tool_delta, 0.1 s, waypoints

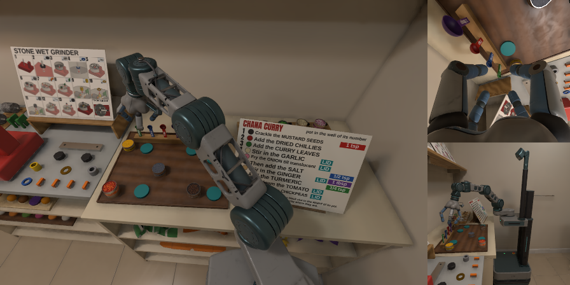R -298 519 602, -24 94 24, -96 -18 -23, 68, tips 0 -43 157, 44 0 157, 0 43 157, -43 0 157. Base. Head 5 48. Camera 1566, 0 74 67, 100 0 0

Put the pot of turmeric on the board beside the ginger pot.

R503570535500500500501t500500500i500500500m500500500r500500500 B500500500 E499500
